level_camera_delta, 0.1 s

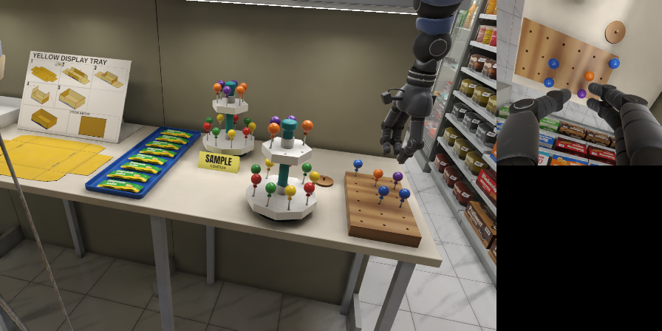R 409 342 773, -2 100 1, -8 -1 100, 28, tips 0 -26 176, 15 25 178, -15 25 178. Base. Camera 464, 2 46 89, 100 -5 0

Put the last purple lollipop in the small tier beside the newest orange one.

R525528507500506498501t500500500i500500500m500499500
